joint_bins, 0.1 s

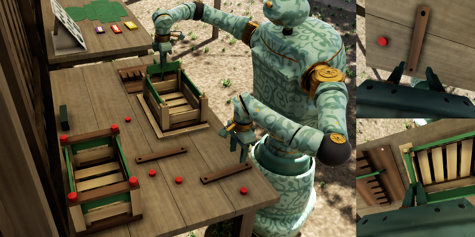R joints 120 60 -96 102 -121 118 3, 513 -324 162, 1 0 -100, 0 100 0, 7. L joints 93 60 -80 129 124 -115 110, 417 239 66, 0 0 -100, 6 -100 0, 54. Torso joints 217. Base. Camera 918 1011 869, -27 -76 -59, -94 34 0

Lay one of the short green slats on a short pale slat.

123 129 128 129 127 123 131 0 128 128 128 128 128 128 128 126 128 128 128 128
